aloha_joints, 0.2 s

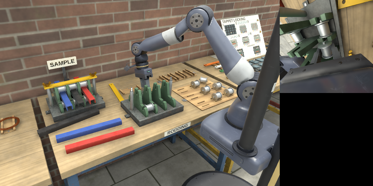R joints -30 50 66 8 79 117, 473 273 82, -29 0 -96, 96 0 -29, 33. Torso joints 484. Base. Camera -373 806 633, 75 -44 -50, -51 -86 0
[-0.518, 0.876, 1.146, 0.148, 1.384, 2.046, 0.30, 0.484, 0.000, 0.000, 0.000]

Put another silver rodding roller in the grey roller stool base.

[-0.517, 0.893, 1.152, 0.148, 1.361, 2.041, 0.00, 0.484, 0.000, 0.000, 0.000]
